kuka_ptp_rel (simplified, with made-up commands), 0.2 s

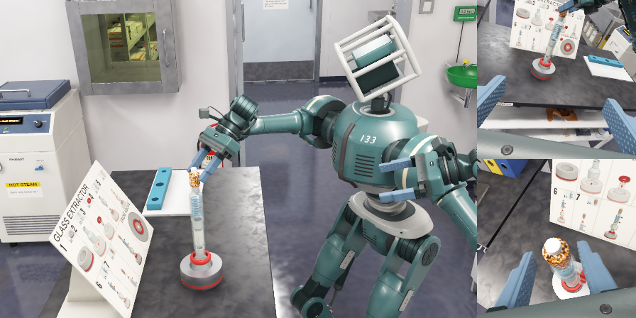R joints 93 15 -60 84 -132 95 52, 612 -49 330, 73 5 -68, 7 -100 0, 47. L joints 9 58 56 135 -62 87 7, 300 288 358, 63 -70 -33, -71 -69 12, 110. Torso joints 368. Base. Camera 1079 943 887, -46 -78 -43, -85 52 -3

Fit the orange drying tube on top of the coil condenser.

R: PTP_REL {A1 1.61, A2 0.60, A3 1.24, A4 3.36, A5 1.74, A6 3.73, A7 1.57}
